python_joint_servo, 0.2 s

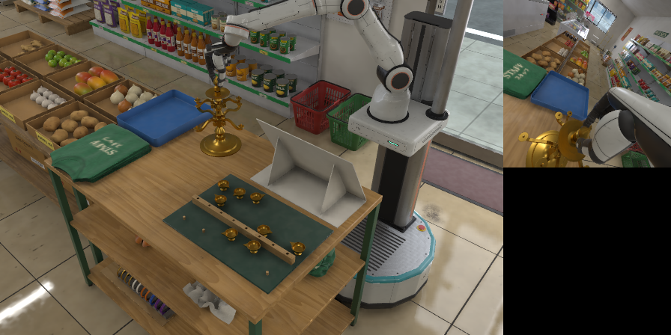R joints 40 29 76 -57 72 58, 521 -530 1135, 1 0 -100, -23 -97 0, 13, tips 22 42 177, 22 89 178, 9 64 89, -14 60 80, -31 60 72. Torso joints 585. Base. Camera 1700 793 2041, -57 -55 -61, -69 73 -1
arm.servo_j([0.701, 0.502, 1.333, -1.002, 1.262, 1.007])
arm.gripper.move(0.013)
arm.move_thumb(0.022, 0.042, 0.177)
arm.move_index(0.022, 0.089, 0.178)
arm.move_middle(0.009, 0.064, 0.089)
arm.move_ring(-0.014, 0.060, 0.080)
arm.move_little(-0.031, 0.060, 0.072)
torso.move(0.585)
base.move(0.000, 0.000, 0.000)

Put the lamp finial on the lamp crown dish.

arm.servo_j([0.700, 0.501, 1.334, -1.002, 1.262, 1.007])
arm.gripper.move(0.018)
arm.move_thumb(0.021, 0.037, 0.177)
arm.move_index(0.023, 0.093, 0.178)
arm.move_middle(0.009, 0.063, 0.092)
arm.move_ring(-0.014, 0.059, 0.083)
arm.move_little(-0.031, 0.059, 0.075)
